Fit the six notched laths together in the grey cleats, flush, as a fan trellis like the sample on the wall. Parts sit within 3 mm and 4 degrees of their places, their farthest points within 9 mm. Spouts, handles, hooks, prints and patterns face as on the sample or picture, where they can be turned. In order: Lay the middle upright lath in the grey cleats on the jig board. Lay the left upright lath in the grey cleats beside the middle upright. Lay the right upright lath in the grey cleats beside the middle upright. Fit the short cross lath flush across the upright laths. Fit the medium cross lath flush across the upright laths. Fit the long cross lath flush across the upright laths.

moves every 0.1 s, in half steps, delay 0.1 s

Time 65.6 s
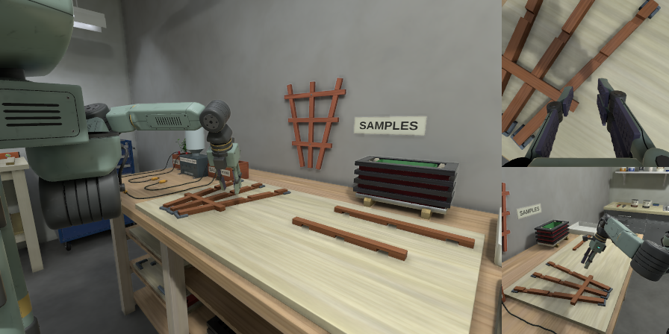C511 R483554443511590542596501473037e387502432

R543500472500542500500
R545498471501542498500
R545500471501542498500
R545500471498540499500
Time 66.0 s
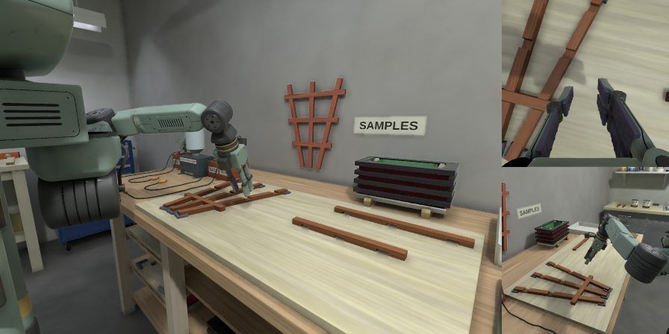C511 R492554437523590537584501446037e390505434

R546500470500542500500
R546500470500542500500
R545502469500542500500e525526517
R544500470498540499500
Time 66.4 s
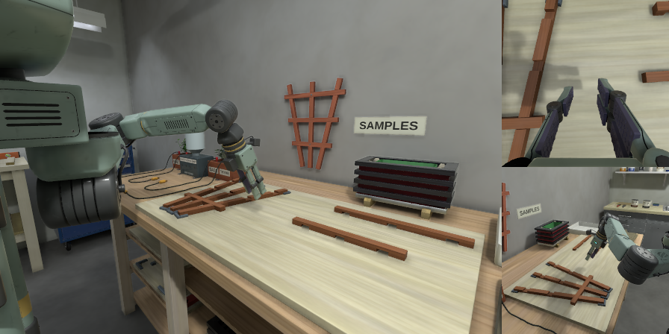C511 R502554431533590529565501424037e394508437

R544500470498542499500
R546500470501542498500
R544500470501540498500
R545500469500542500500
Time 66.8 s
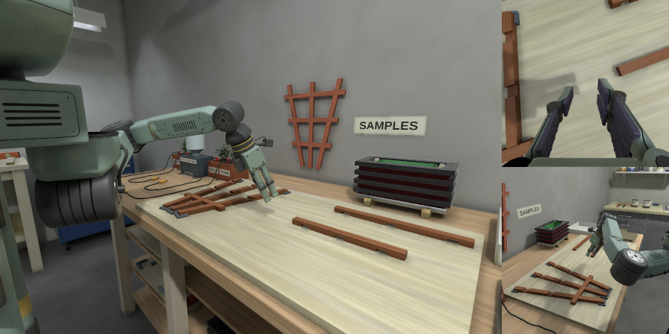C511 R511554425540590518540501408037e400513441

R544500470500542500500
R544502470498540499500
R544500470498540499500
R546500470500542500500
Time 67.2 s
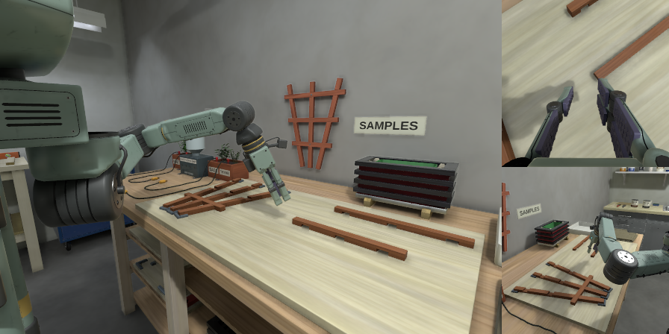C511 R520554419543590505512500401037e408517443

R545500469500542500500
R544500470501540498500
R544500470499542497500
R544500470500540500500
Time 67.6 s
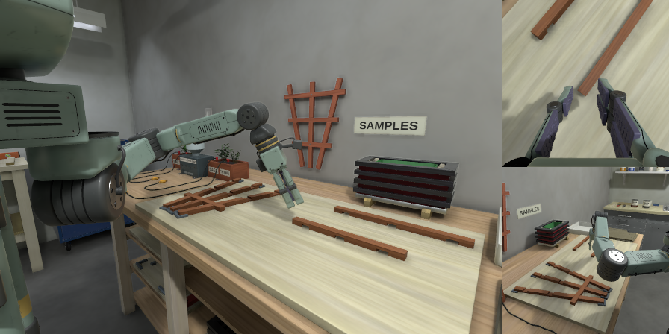C511 R529554412543590492482500402037e418520445

R543500468500540500500
R543500468500542500500
R544502470498542499500
R543504472500540500500
